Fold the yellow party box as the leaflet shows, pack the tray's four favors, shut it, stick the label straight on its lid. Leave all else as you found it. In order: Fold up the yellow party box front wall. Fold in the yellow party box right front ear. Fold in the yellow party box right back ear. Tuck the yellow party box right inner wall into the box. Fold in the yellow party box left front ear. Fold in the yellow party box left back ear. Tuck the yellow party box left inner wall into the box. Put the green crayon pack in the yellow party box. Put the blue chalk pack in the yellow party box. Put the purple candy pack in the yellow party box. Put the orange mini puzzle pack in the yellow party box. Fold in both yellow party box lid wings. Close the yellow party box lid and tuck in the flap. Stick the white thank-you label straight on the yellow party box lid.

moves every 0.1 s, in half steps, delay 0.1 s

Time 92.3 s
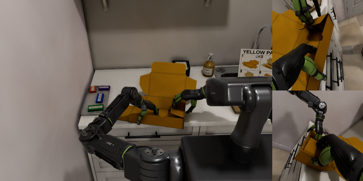C534 R554689479466594508409465521055t515512624i520583626m504582625r487582622l473584609e649663426 L512706480495600497413495451096t515512622i521394624m505398627r487393622l472396602e454664407

R497500497i500499499 L500402497m499499499
Ri501499500 L503396497502496499500t500488502i500511501m499507497r500512500l500509504e499454514
Rm500501501 L507412502508488493500t500483503i500505501m500497498r500506500l500504502
Rm500499500 L507436508512482490500t500492501i500504501m500499499r500503500l500502501
Rm500498500 L508446512514476485500t500498500i500501500m500501499r500504500l500503502
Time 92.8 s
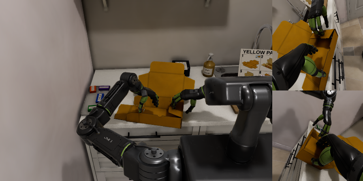C534 R553689480466594508409466521057t515512624i521582626m503587627r487582622l473584609e649663426 L512686481498600500416498446084t515500625i521401625m504401626r488401622l472401605e453656409

Rm500497500 L508452512515472484500t501487501i500510502m500508500
Rm501496500 L510454512517472483500t500501500i500503500m500503500r500504500l500499500
Rm501495499 L512454514517472483500t500498500m500501500r500502500l501501501
Rm501495499 L512454514517472483500t500490499i500504500m500503500
Rm500495499 L512454514515472484500t500504499i500500499m500502500l500502501
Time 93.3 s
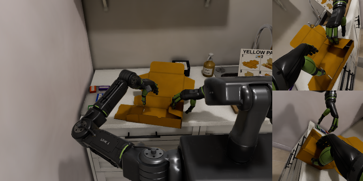C534 R553689479466594508409466521056t515512624i521582626m504584626r487582622l473584609e649663426 L515673486511598515433519428078t515497625i521405626m504404625r488405622l472403606e449655405

Rm500496500 L510456512517472486500t500497500i500503500m500503500
Rm500496500 L516452525518474484500t500510499i500497499m500499500
L523448549520478486500
L533444569521482487500m500499500
L538444578521484490500t500503500
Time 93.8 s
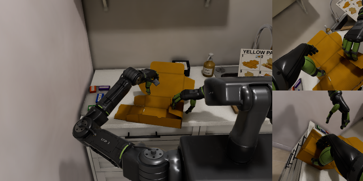C534 R553689479466594508409466521054t515512624i521582626m504581625r487582622l473584609e649663426 L519660496519592534455539420078t515499624i521406625m504406625r488405622l472404607e450655407

L539444582522484492500e553488552
L537444584523484490500
L534462586521486490500
L530496590513492494500
L525524594510496497500
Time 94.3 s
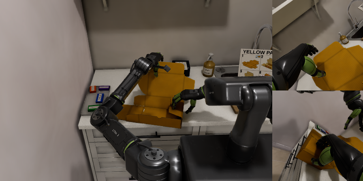C534 R553689479466594508409465521054t515512624i521582626m504581625r487582622l473584609e649663426 L529648519521582553470557423080t515501624i521405625m504406625r488405622l472404607e465653420

L525540597509498498500
L517550572507500499500
Rm500499500 L508552528
L499542498
L498520491
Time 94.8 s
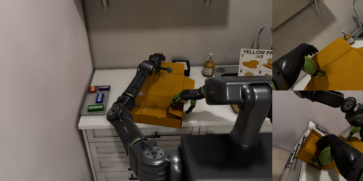C534 R553689479466594507409465521054t515512624i521582626m504581625r487582622l473584609e649663426 L534659537522579557471561426080t515501624i521405625m504406625r488405622l472404607e479656428

L498504494
hold
hold
L490494482
R500500497m500500501 L481488466497502503500
L479480454494502502500i500501500
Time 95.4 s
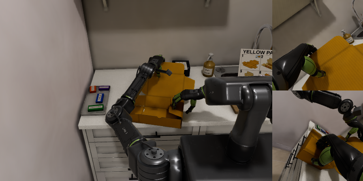C534 R553689479466594508409465521054t515512624i521582626m504581625r487582622l473584609e649663426 L532660534522579557471561426081t515501624i521404625m504406625r488405622l472404607e475658425

L485476452491502502500e466482485
L487478451491500502500
L488480449493500504500i500503501
Rm500500499 L488482449493500504500
L488482449493500504500i499504501
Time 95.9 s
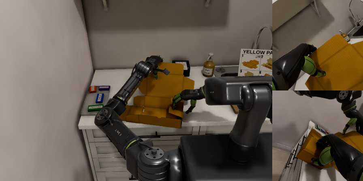C534 R553689479466594508409465521054t515512624i521582626m504581626r487582622l473584609e649663426 L528655523521583552469556423081t515501624i521403625m504406625r488405622l472404607e467655421

R500502497 L490484448493500501500i499505501
R500504497 L490488448494500502500i499505501
R500506497 L487490448494500502500i499505501
R500508497 L487492448494500502500i499505500
R500508497i500499499 L489496447494500502500
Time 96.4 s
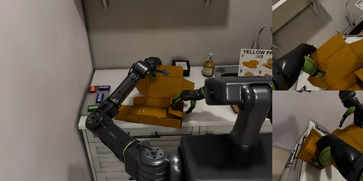C534 R553690479466594508409465521055t515512624i521582626m504582625r487582622l473584609e649664426 L525651509519586548468551420081t515501624i521405626m504406625r488405622l472404607e459654416

R502508499i500499500m500499501 L489500447494500502500
R502508499m500498501 L487502448
R500508497 L488502452496500501500
R499506498 L492502470i500502501
Rm500497500 L498500489
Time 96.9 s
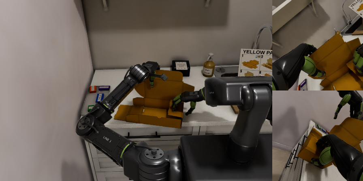C534 R553692479466594508409465521055t515512624i521581626m504583626r487582622l473584609e649665425 L521651495517588545467548418080t515501624i521407625m504406625r488405622l472404607e452654409

R502500499 Li500501501
hold
R502500499500500497500
R494504502497500484500
R485508505494500471500 Li499503500
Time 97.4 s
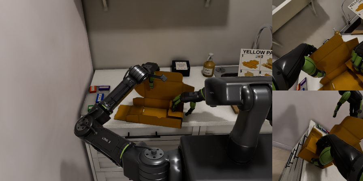C534 R553693479468594507408467521054t515512624i521581626m504582626r487582622l473584609e649665425 L521651494517588544467547418080t515501624i521405626m504406625r488405622l472404607e451654408

R484512506493500464500m500498500e447450530
R487516503492500462500
R493516501492500462500
R496518498493500464500t500505500i500495500m500494500r500495500l500494500
R499518498494500466500m500499500
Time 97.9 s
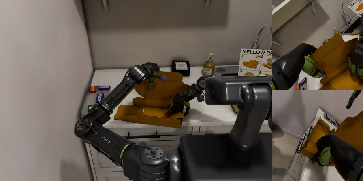C534 R551697480500600500403500522053t515512624i521581626m504579625r487582622l473584609e636654432 L521651494517588544467547418080t515501624i521407625m504406625r488405622l472404607e451653408

R500518500494500468500t500505500i500495500m500501500r500495500l500494500 Li500501500
R502518499495500478500t500504500i500494500r500495500l500494500
R503516500497500487500t500504500i500499500m500501500r500495500l500494500
R506518500499500490500t500504500r500495500l500494500
R504516499499500493500t500504500r500494500l500495500
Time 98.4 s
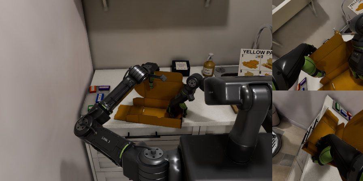C534 R551702481521598495405522522041t515519624i521573625m504579625r487573622l473574609e624650434 L521651494517588544467547418080t515501624i521406625m504406625r488405622l472404607e451653408

R504512499t500504500r500494500l500495500 Li500501500
R503506497t500504500r500499500l500495500
R503502497t500499500i500499500r500502500l500499501 L503498497
R505502496t500507499i500495499m500498500l500505500
hold
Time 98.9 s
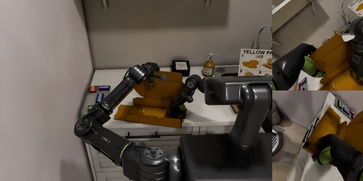C534 R552704481523597495405524522039t515522624i521575626m504579625r487570622l472568609e623651434 L521651494517588544467547418080t515501624i521406625m504406625r488405622l472404607e451653408

R504502499i500495499m500498500r500499500l500503500 Li499500500
R506502498500500500500t500506499i500495500m500498500
Rt500507499i500494500m500498500r500498500l500499500
R506500498t500508498i499494499m500497499
R506500498t501509498i499493498m500497499r500498500l500498500 Li500500501
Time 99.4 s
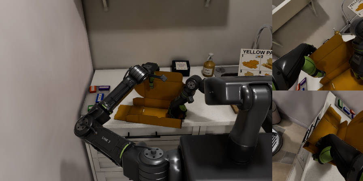C534 R553705481524597495405524522030t515528624i521571626m504575625r487569621l472572609e624651434 L521651494517588544467547418080t515501624i520406625m504406625r488405622l472404607e451653408

R506500498t501509498i499492498m500497499r500497499l500498500
R506498498t501509498 Li501501501
R506498498t501509498i500492499m500498500r500497499
R505498496t500510498i500491498m500498500
R505498496t500510498i500490498m500498500l500499500 Li500503500
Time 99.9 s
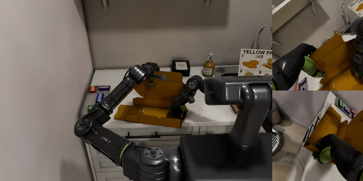C534 R554705480524597494405524522023t515532623i521569625m504572624r487567621l472570609e625651434 L521651494517588544468547418081t515501624i521404626m504406625r488405622l472404607e451653408

R505498496t501511497i500489497m500497500r500497499l500498500
R505498496t501512497i500488497m500497500
R505498496t501512497i500487497m500497500r501496499l500498500
Rt501513496i499486496m500497499 Li500501500
R503498497t501514495i499485496m500496499r501496499l500498500
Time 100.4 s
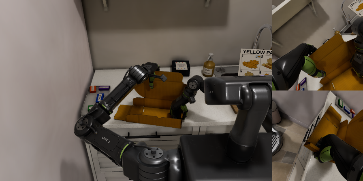C534 R554705480524597494405524522017t515535623i521567625m504568624r488566621l472567609e626651434 L521651494517588544468547418080t515501624i521406626m504406625r488405622l472404607e451653408

Rt501515495i499485496
Ri499485495r500496499
Rt502516494i499484495m500497499l500499500 Li500501500
Rt502518494i499483495m500496499r500496499l500498500
Rt502518493i500483494
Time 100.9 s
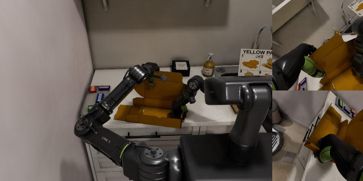C534 R554705480524597494405524522014t515537622i520566625m504567624r488564621l472566609e626651434 L521651494517588544468547418080t515501624i521406625m504406625r488405622l472404607e451653408

R503496497t502519493i500482494m500496499r500496499
Rt503520492i500481493m500495498r500496499
Rt503521492r500495499l500499500
Rt503521491i499480493m501494498
Rt502522490i498479492m501494498r500495499
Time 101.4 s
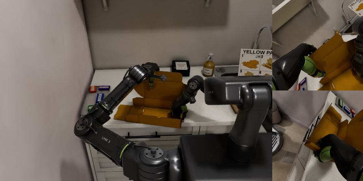C534 R555705480524597494405524522010t516539622i522565625m504565624r488563621l472564609e626651434 L521651494517588544468547418080t515501624i521406625m504406625r488405622l472404607e451653408

Rt502523490i498478492m501493498r501494498
Rt502524489i498478491l500499500 Li500500499
Rt503524489i499477491r501494498 Li500500499
Rt503526488i499476490m500492497l501498500 Li500500501
R504494499r500494498 Li500500501
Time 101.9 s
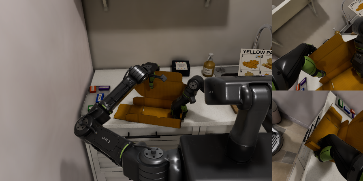C534 R555705480524597494405524521008t516540622i520564625m505564624r488562621l472563609e626651434 L521651494517588544468547418080t515501624i521406624m504406625r488405622l472404607e451653408

Rt503526487i500476490
Ri501475490m500492497 Li500502500
hold
R503496497 Li501502500
Rt502530486i490482492m500494497r500494498
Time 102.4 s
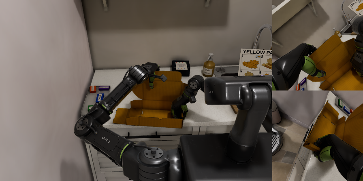C534 R555704480523597495405524522006t517538623i531557624m504561624r488562621l473561609e626651434 L521652494517588544468547418080t515501624i521406625m504406625r488405622l472404607e451653408

hold
hold
R502500499t504528486i494479490r501493498 L479492521500486500500
R502502499 L453486543500474500500
L425488538498480501500i499500500e492486494
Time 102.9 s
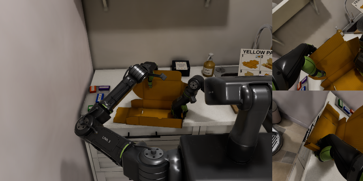C534 R555705480523597495405524521007t514540622i520561625m504562624r487562621l473561609e626651434 L518651497515588545473547416080t515501624i522407625m504406625r488405622l472404607e452653409

R503496497 L406496517494492502500
R503492497 L395496506494498502500i500499500
R504490499 L400498496493502501500
R522492505500494500500e506492500 L429508463488506505500
R542494509500486500500t507529486i503476490m500494498r500496499l500498500 L458518426484508506500t500495500i500507500m500506500r500506500l500505502
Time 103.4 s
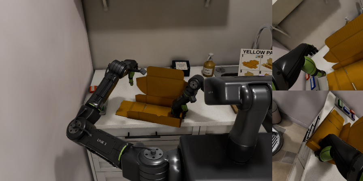C534 R555704480523597494405524521006t514540622i517562625m504561623r488559620l473561609e626651434 L492651501511591540477541412080t515501624i521406625m504406625r488405622l472404607e446650403

R553496513502482499500 L475520406482510507500t500488500i500513500m500512500r500512500l500511503
R552498511500482500500 L476522402480510507500i500513500m500512500r500512500l501511502
R550498512500482500500i503474489m501494498r500497499 L475522403480512507500t500489500i500512500m500512500r500512500l500513501
R549498514500482500500 L483524409481510506500t500490500i500512500m500512500r500512500l500511500
R540498510500484500500 L526522435487502503500t500490500i500512500m500512500r500512500l500511500
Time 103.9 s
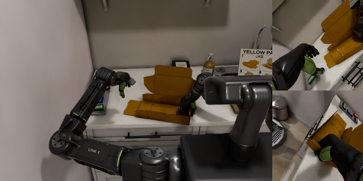C534 R569704484524597498403524505006t516540623i520563626m504560623r488556620l473559609e632651433 L484657477508597524466525409052t515488625i521422625m504420625r488420622l472419609e436648385

R532498507500488500500 L574520460493496501500t500491500i500505500m500505500r500505500l500504500
R529500507500490500500t502529485m500494497 L601520477497492500500t500492500i500504500m500505500r500505500l500504500
R531500508500490500500 L604518480500490500500t500493498i500505499m500503499l500503500
R528498508500488500500 L602518478500490500500t500497500i500502500m500503500e525512557
R525496505500488500500e500494500 L601518477500490500500t501491498i500504499m500503499e533508566
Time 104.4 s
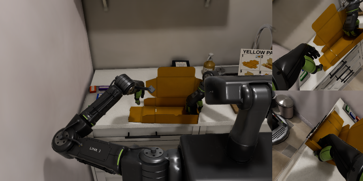C534 R577704487524597501403524495006t517540623i523562626m504560623r488557620l473559609e634652433 L504663467506598520471521407028t515475624i521433625m504431625r488431622l472428609e438649388

R525496505500490500500 L603516475500490500500t501483496i499508498m500505499
R526496506502490499500 L604516477500490500500t500498500i500501500m500501500
R526498506500490500500 L604518480500490500500t499507502i500496501m500498501
R528498505500490500500 L604518480500490500500
R529498507500490500500 L604518477500490500500
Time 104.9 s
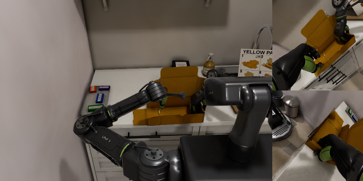C534 R583704490523597504404524485006t517540623i523562626m504560623r488557620l473559609e635651433 L531669461504598520480521404023t515471624i521434625m504432625r488431622l472429609e451652408

R526498506500490500500 L603518475500490500500t500502500
R525496505500490500500t502528486i497473487 L601518477500492500500
R525496505500488500500 L601518477500492500500e606498556
R525498505500488500500 L604518477500490500500e607472551
R522498505500490500500 L599518481502490499500e600452540
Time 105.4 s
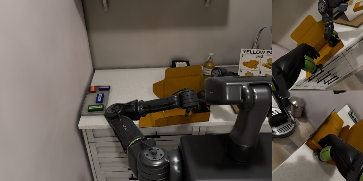C534 R590704492523597506406523476006t516540623i520562626m504560623r487557620l473559609e636651432 L558674455503598520488520403028t515475624i521432625m504431625r488431622l472429609e477654427

R514500501 L585526498e580472526
R504500499 L572532517e563500515
R499502498 L565536526500500500500
R497504500 L563536528
R497504497 L564538529
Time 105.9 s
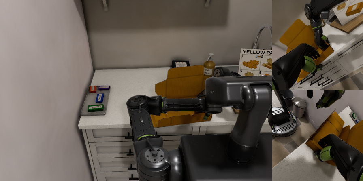C534 R593704493522597507407523473006t516540623i520562626m504560623r487557620l473559609e635651433 L579683458501598521492521402028t515475624i521432625m504431625r488431622l472429609e499650434

R499502496 L560534527
R499502496 L539520514
hold
R499502496500500497500
L496498498
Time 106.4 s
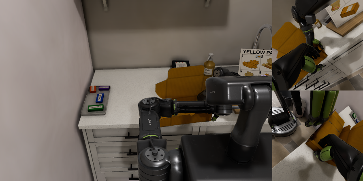C534 R593705493522597507407523473006t516540623i520562626m504560623r488556620l473559609e635651433 L590689462501598521492521403028t515475624i521432625m504431625r488431622l472429609e510653434

hold
hold
L497498500
hold
L497498500
Rt502528487r500499500
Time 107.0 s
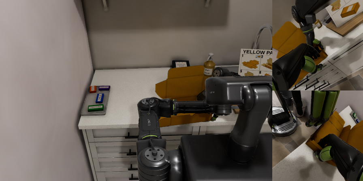C534 R593705493523597507407524473006t516540623i520562626m504560623r488556620l473559609e635651433 L590689463502598521492521403028t515475624i521432625m504431625r488431622l472429609e510654434

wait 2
Lt505498500i500496501
Lt527487498i501476500m499488503r500495501l500499500
Lt547467486i503452492m499458502r498473502l497489499
Lt547449469i505438478m500430487r497453496l493476496
Lt523440457i504452475m501433477r496441483l490460485
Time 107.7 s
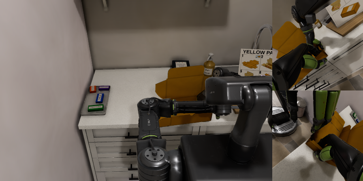C534 R593705493523597507407524473006t515540623i519562626m504560623r487557620l473559609e635651433 L590689463502598521492521403040t551456619i523398623m503406630r487416624l471423609e509654434

Lt497450461i503472480m501455474r497451475l491463481
R499502496 Lt488470476i501489490m500476481l495472480
Li501497497m499483485r499488490l498487489
Rt502528486i500472487 Lt495502505i501507507m499510504r500506506l499496496
Lt492512514i502519516m498567506r503554522l501518512
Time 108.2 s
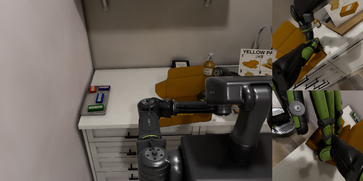C534 R593705493523597505407523473006t515540623i519562626m504560623r487557620l473559609e634651433 L590690462502598520491520402023t559398574i527359600m506361616r483357600l461378587e510654434

Lt484519518i502524518m499597472r506597497l510563513
Lt479521516m500581442r507592455l517582481
Lt482514508i501511506m501536446r502553441l515563458
Lt489507502i500509504m500505475r500511460l509524456
Lt497501499m500500493r501500488l504502480
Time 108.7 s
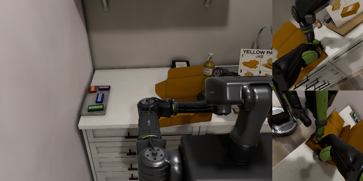C534 R593705493523597507407524473006t515540623i521562626m504560623r487557620l473559609e635651433 L589689463502598521492521403000t535421596i529385619m505460570r490464568l477464568e509654434

Lt499501499m500499495r500499494l501500494
Rt500521491i499478490m500497499r500500501 L492502507500506500500l500499497
Rt499514495i499483493m500499500r500501501 L481510521500518500500t500501500r500500498l500500498
Rt499510496i499486495m500501500 L477518525500520500500r500500499l500500498e452506496
Rt499508497i498488496m500501500 L482524516500512500500l500500499e468508496
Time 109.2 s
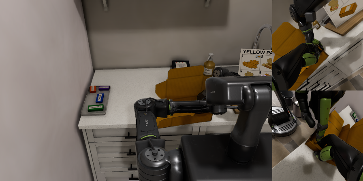C534 R593705493523597507407524473007t516539624i522561626m504560624r487557621l473559609e635651433 L587690466503598521484521403000t533422595i529390621m505460564r490463559l478463555e506654434

R499504496t499507498i499490497 L491524505500506500500t499500500e485508497
R502508496t499506498i499491497r500501501 L500518500
R502512496t500505499i499492498m500501501 L502514499
R502516496 L499514498
R502518496t500504499i500493498r500498499 L499516498
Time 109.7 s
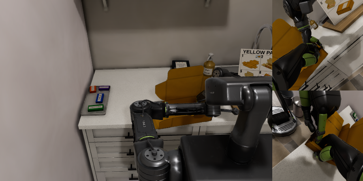C534 R592705493523597507407524473010t515537624i521561625m504562624r487558622l473559609e635651433 L586696467504598521480521404000t532422595i529390621m505460564r490463559l478463554e501656433

R503520497i500495498m500501500 L498520501
R504522499i500496499 L498524501
R504522499i500498500 L498530501
L498534501
Rr500501500 L498538504
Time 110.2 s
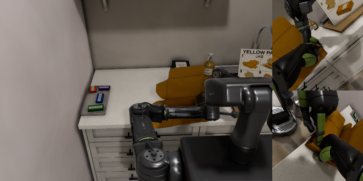C534 R592706493523597508407524473012t515533625i521557624m504563624r487556621l473559609e633652433 L586698467506597524480525405000t532422595i529383618m505460564r490463559l478463554e501658433

L498538504i499511505
hold
Li500521509
Li500523509
Li500525510
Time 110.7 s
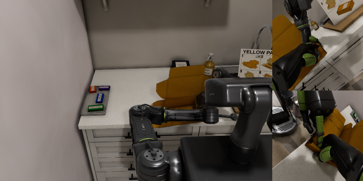C534 R592707493523597508407524473012t515533625i521557624m504563624r487557621l473559609e633652433 L586700467507596526481527406000t532422595i529376615m505460564r490463559l478463554e500660432

Li500527510
L500530500i501525510
L500536500i500527510
L500544500i500529510
L500548500i499533511
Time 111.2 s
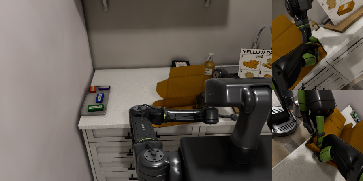C534 R592706493523597508407524473012t514533625i521557624m504563624r487557621l473559609e633652433 L586700468508596527482528406000t532422595i529377615m505460564r490463559l478463554e500661432

L499550498i499533511
Li499538511
Rt501509498i500501501 Li498540511
Li498542512
Li498541512
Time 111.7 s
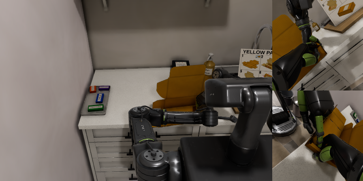C534 R592707492523597508407524473012t514533625i521557624m504563624r487557621l473559609e633652433 L586701468509595530482531407000t532422595i530377615m505460564r490463559l478463554e500662432

L500534500i497544511
L499516498i498544512e512484505
L500498497e511476507
L503486495i498540509e511476507
L505470496i499514502e508472506
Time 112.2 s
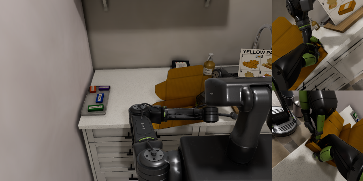C534 R592707493523597507407524473011t515533625i521557625m504563624r487557621l473559609e633652433 L586700468506597524481525405000t532422595i529408626m505460564r490463559l478463554e500659433

R507514496 L502450493i500499500
L502452493i500497499
L500474494i500494499
L500494500i500488498
Li500486498
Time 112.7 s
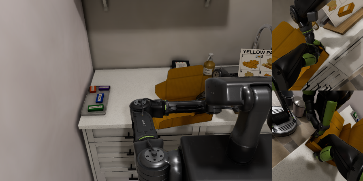C534 R592707493523597507407524473011t515534625i521558625m504563624r487557621l473559609e634652433 L586691467504598520480521404000t532422595i528405625m505460564r490463559l478463554e502654434

Li500488497
Li500491497
Rt501509497i500497499
R505512496t502516495i500493498m500498500 L503500500500498500500
R505508496t503523491i499490496m500496499r501499500 L506502500500496500500
